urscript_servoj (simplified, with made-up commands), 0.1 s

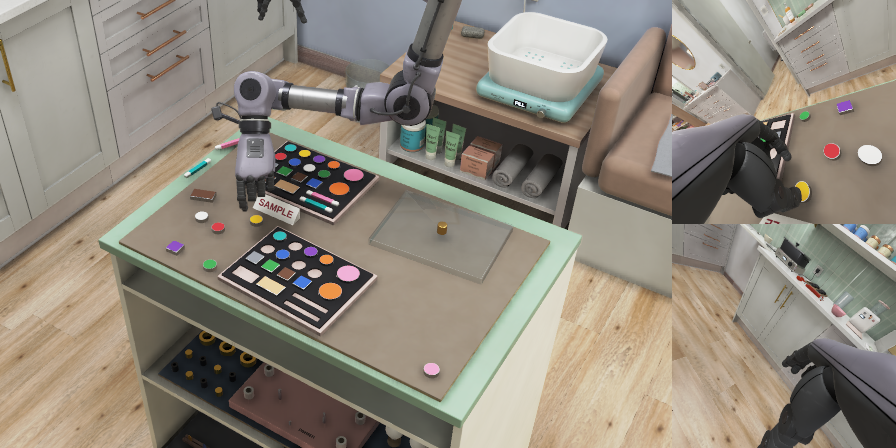R joints 10 8 89 8 -62 0, 544 -327 104, 0 0 -100, 100 0 0, 96, tips 15 -12 123, 26 105 124, 5 106 125, -16 106 122, -40 102 103. L joints 6 5 83 -31 -97 100, 408 414 81, 0 0 -100, 22 -98 0, 21, tips 15 -21 124, 23 -71 125, 5 -43 74, -11 -40 66, -27 -38 60. Torso joints 586. Base. Camera -82 1749 1222, 17 -74 -65, -97 -23 0
right: servoj([0.1777, 0.1482, 1.5533, 0.1478, -1.0847, -0.0030])
right: rq_move(0)
right: set_thumb([0.015, -0.012, 0.123])
right: set_index([0.026, 0.105, 0.124])
right: set_middle([0.005, 0.106, 0.125])
right: set_ring([-0.016, 0.106, 0.122])
right: set_little([-0.040, 0.102, 0.103])
left: servoj([0.1119, 0.0879, 1.4515, -0.5442, -1.6930, 1.7410])
left: rq_move(199)
left: set_thumb([0.015, -0.021, 0.124])
left: set_index([0.023, -0.071, 0.125])
left: set_middle([0.005, -0.043, 0.074])
left: set_ring([-0.011, -0.040, 0.066])
left: set_little([-0.027, -0.038, 0.060])
set_torso([0.586])
set_base([0.000, 0.000, 0.0000])

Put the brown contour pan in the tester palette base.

right: servoj([0.1781, 0.1488, 1.5530, 0.1501, -1.0855, -0.0031])
left: servoj([0.2586, 0.0247, 1.2660, -0.6038, -1.6651, 1.7798])
left: rq_move(198)
left: set_ring([-0.012, -0.040, 0.065])
set_base([0.000, 0.000, 0.0002])
